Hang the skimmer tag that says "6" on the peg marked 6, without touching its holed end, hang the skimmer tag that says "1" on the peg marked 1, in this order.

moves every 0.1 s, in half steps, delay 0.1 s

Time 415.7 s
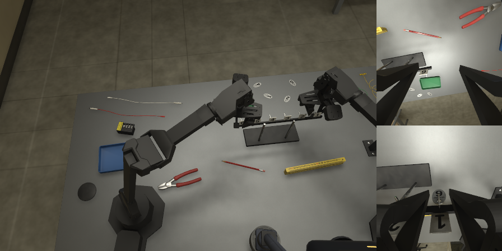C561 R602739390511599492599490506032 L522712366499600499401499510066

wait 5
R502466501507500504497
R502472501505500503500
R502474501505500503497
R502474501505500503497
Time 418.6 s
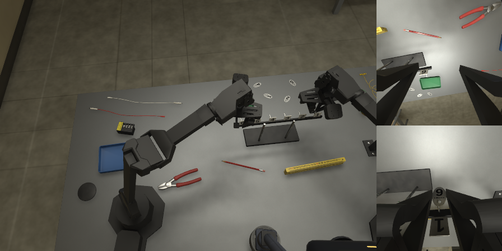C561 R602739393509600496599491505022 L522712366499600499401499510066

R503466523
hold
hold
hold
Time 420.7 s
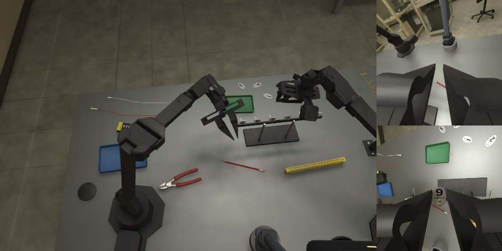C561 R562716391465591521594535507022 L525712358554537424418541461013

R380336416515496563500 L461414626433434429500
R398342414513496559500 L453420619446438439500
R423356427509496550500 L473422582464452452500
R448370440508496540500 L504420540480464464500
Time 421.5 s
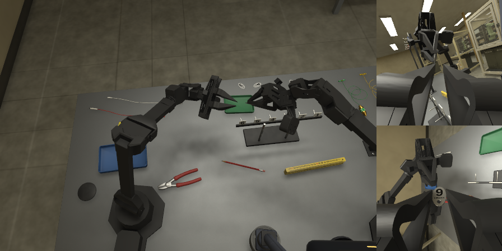C561 R533694375431568524572569511022 L523693382586467460473537411013

hold
hold
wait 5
L504468493509502494500
L513472498
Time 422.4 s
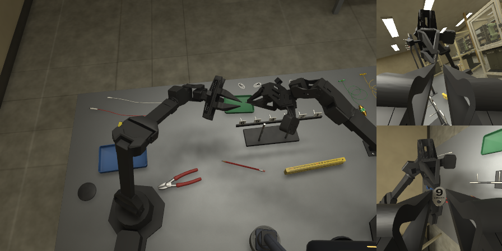C561 R533694374430567524571569512022 L526691381586467461474537411013

L513474501
hold
hold
L503486502
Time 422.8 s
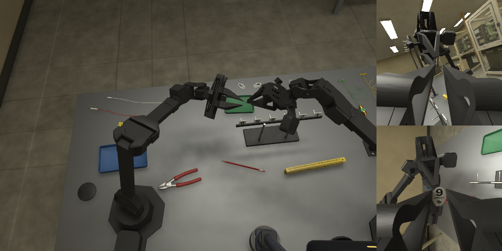C561 R533694374430567524571569512022 L527690380585467459473540412013

hold
L502486501502500497500
L502486501
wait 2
L503470490505498496500
L507458481506496494500
L511452478
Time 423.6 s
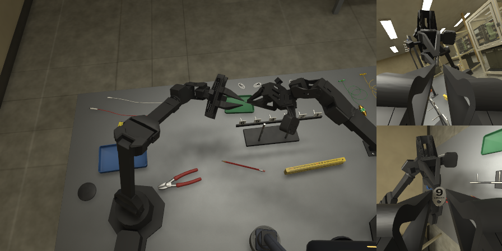C561 R533694374430567524571569512022 L528690380585467459473540412013

L512448477506496494500
hold
hold
hold
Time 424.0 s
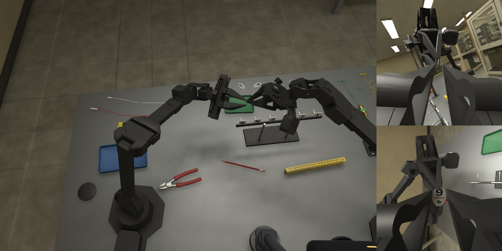C561 R533694374430567524571570512022 L530689380586467461474539412013

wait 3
L492460486509498494500
R510436487
hold
L492462486507498492496
L495468490506500494500
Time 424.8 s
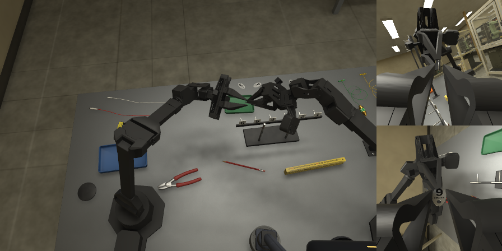C561 R533694374430567524571570512022 L531688379586467461475539411013

L495474492
L495476492505500496497
hold
L495476492505500496497
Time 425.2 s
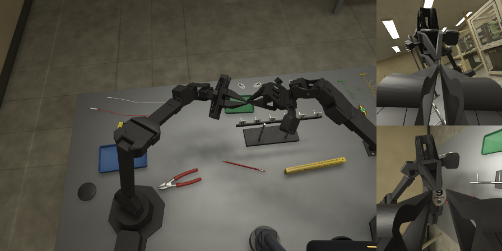C561 R533693374430567524571570512022 L531688379586466461475539411001

hold
hold
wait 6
R510452492505500508517 L495476492
R514462497503500507500 L496474495
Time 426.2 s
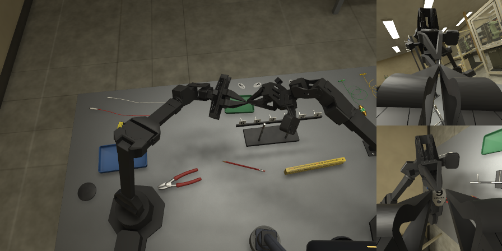C561 R533693374430567524571570512022 L531688379586466461475539411000

R527448493 L496474495506500494500
R546432490
R562420491506502506500
R569420498506504506500
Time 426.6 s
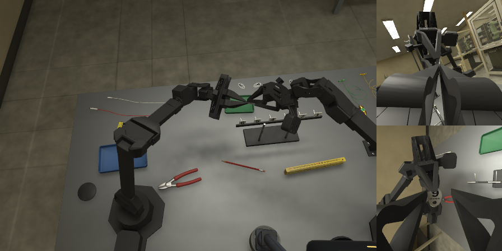C561 R534694375431568523572569511039 L531688379586466461475539411000

R560466520504508500500
R548518548501512494500 L497478498505498496500
R545560572501516491500 L497500510501492503500
R545586591500520488500 L497528528494486510500
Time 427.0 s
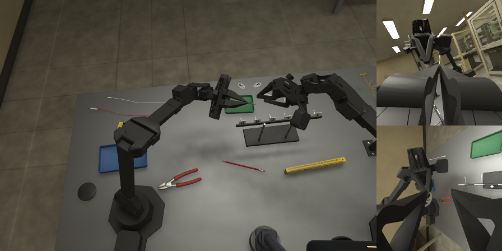C561 R543694379434570526574567507039 L531688379586466461475539411000

R546606598499520486500 L493568550486474522500
R544608593499518486500 L486604566480466532500
R535586573500514488500 L478638575475458541500
R527560552500510493500 L470652576473456544500
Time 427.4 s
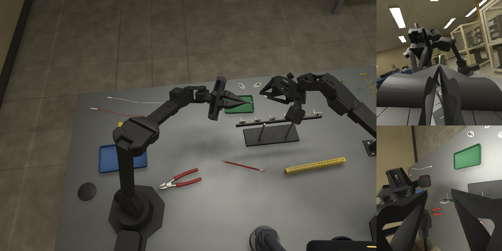C561 R550711393442576531579561499039 L530699387594475475483530406000

R515530530500506496500 L461648568474460543500
L458632554477464538500
R503496507 L465606535482474529500
R502488504 L479582515488482521500
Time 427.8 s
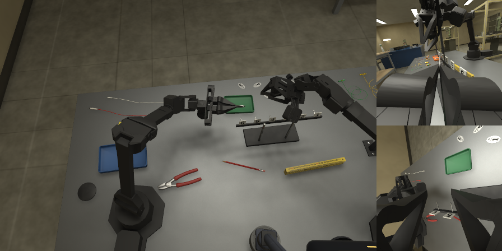C561 R552718397446578532582558496039 L525722397600495498498514401000

L494560494493488512500
L504542482496494507500
L507524481
L506512487
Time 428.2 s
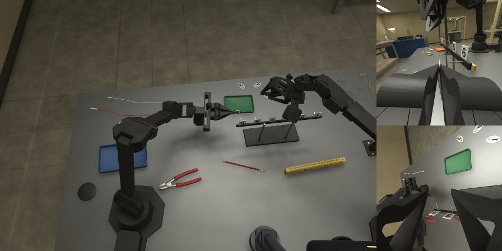C561 R552718398447578532582558496039 L523732396600503504504510401000

L503504495500498500500
L501500498
hold
hold
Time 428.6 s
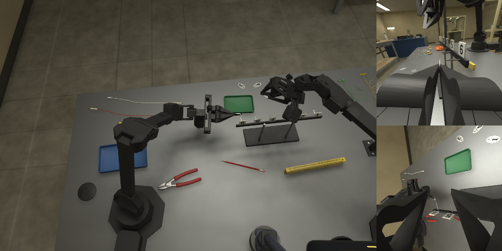C561 R552718398447578532582558496039 L524733395600504504504510401000

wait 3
L500488493504502498500
L498482487504504498500
L499482483505506499500
L499482483505508499500
hold
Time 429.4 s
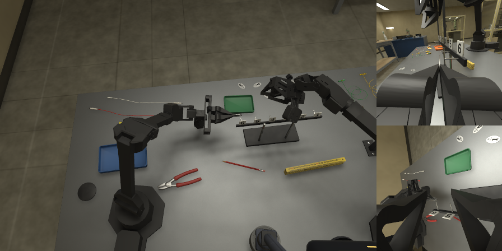C561 R552718398447578532582558496039 L524734394600504503502510401000

L500478493505504496500
hold
L499476497
hold
hold
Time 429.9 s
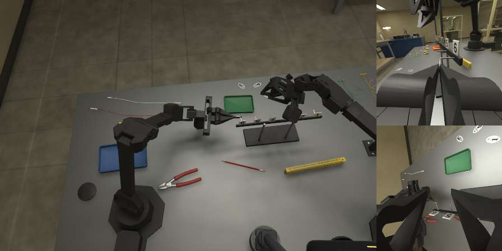C561 R552718398447578532582558496039 L524734393600504500500511401000

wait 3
L502476497
L505476496505502496500
L507476492
L505476491507504497500
L505478489507506497500
L504478486507508497500
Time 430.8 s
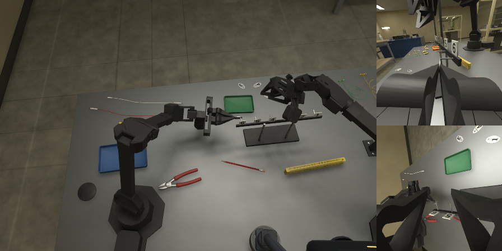C561 R552718398447578532582558496039 L524734392600504500499511401000

L505478484507508497500
L507478485507508497500
L505478489
hold
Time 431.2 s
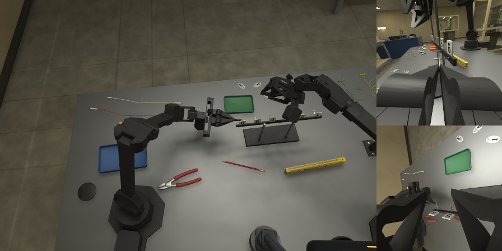C561 R552718398447578532582558496039 L525734390600505496495511401000

hold
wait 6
R511466502491514511474 L502476501505500496512
R519450500479528520500 L502476504
R529446499462544528500
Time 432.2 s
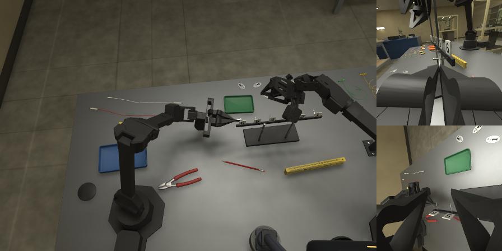C561 R552719398447578532581558494034 L525734389600505495495512401003

R533444499454554533500 L498476503
R538444500443564536500 L482468506508500495500
R542442497434572539500 L465466507511500497500
R544440494427576540500 L461480514520502503500
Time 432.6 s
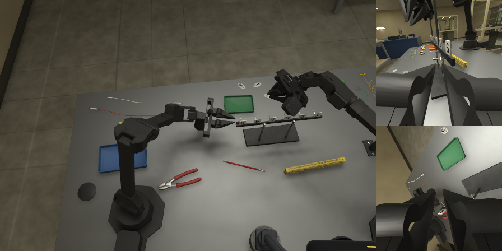C561 R555719398445579527570561463013 L525734390600505495495512401012

R545438492422580539500 L471498520530508511500
R546434490421580538500 L502512527555516522500
R546432490417580536500 L536522541577524531488
R547428491416578533500 L559534557598528539500
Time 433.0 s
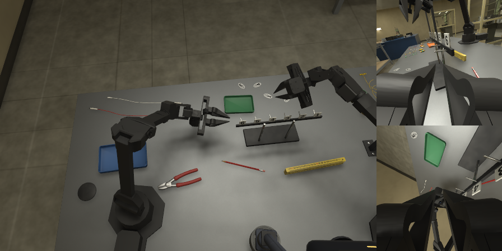C561 R561719398441579516533542415013 L520736391599510493491519402012

R547428491415578532500 L572536570611532544500
R546424493414576530500 L577528584621534543500
R546420490413576527500 L577518596627534542500
R547420489412572526500 L580508603629534538500
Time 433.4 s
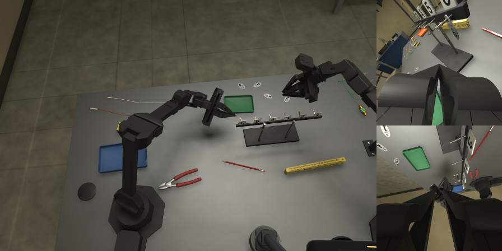C561 R568716398433575504480488403013 L529743401592539491465565433000

R547416489410572525500 L580502607628536540500
R547414489408570524500 L586508606626538544500
R549412488408566521500 L588516602623540549500
R549410488406562520500 L591522597623540551500
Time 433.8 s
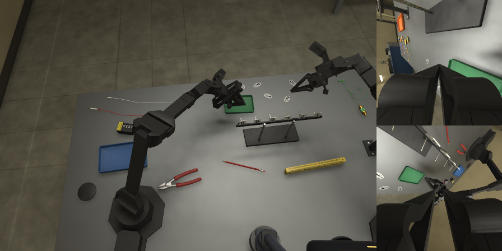C561 R574712398426567495449439440013 L541747417579560508440580494000

R550408486407558518500 L595518590620540552500
R548410487413552515500 L597506575615538546500
R544412485424544513500 L598494562604536537500
R538418483439534512500 L593494552582530527500
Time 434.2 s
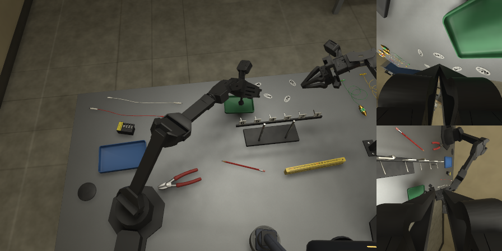C561 R581706398418556487443418502013 L554754431564569534426544551000

R532422482453526511500 L582500545558522516500
R522432483471516508500 L563510538535514507500
R515440483 L546514532
L529504522
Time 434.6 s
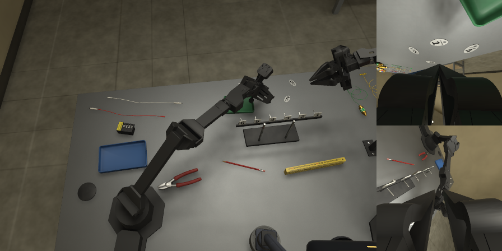C561 R586701397414549483449423539013 L566757437561562548431513571000

hold
hold
hold
hold
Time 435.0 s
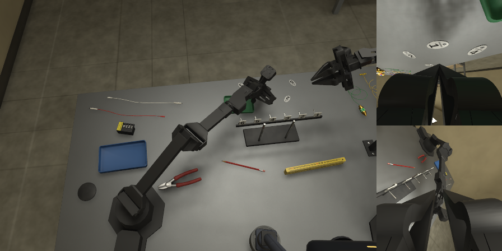C561 R587701397414548482450425543013 L569761440561562549432510572000

hold
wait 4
L501488505504498498500
L497504510503498499500
L492518509502496501500
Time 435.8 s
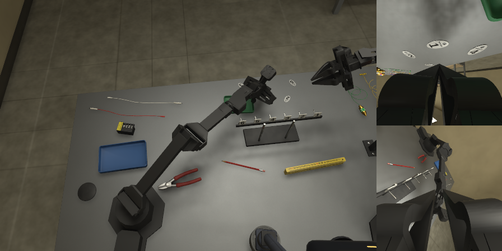C561 R587701397414548482450425543013 L569761440561562549432510572000

L489526510
L490518508
L493506508501498498500
hold
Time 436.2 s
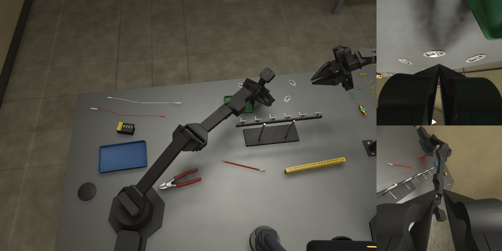C561 R587701397414548482450425543013 L568766441560563550431509571000

hold
L500486504
hold
hold
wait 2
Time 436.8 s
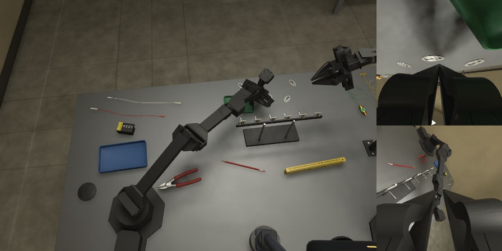C561 R587701397414548482450425543013 L567768441560563550430510571000

L502490504
L502496504
L502500504
L500502504
hold
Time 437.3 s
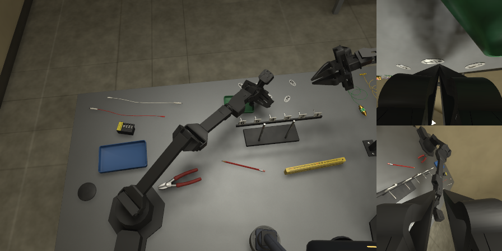C561 R587701397414548482450425543013 L567769441559563550430510571000

L500492504501500498500
hold
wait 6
L504468486501508498500
L506450466502518501500
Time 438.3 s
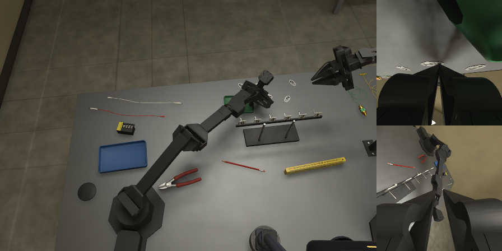C561 R587701397414548482450425543013 L567770441560563550431510571000

L505446445500530504500
L503444429498538503500
L504446420500544500500
L504446413503546495500
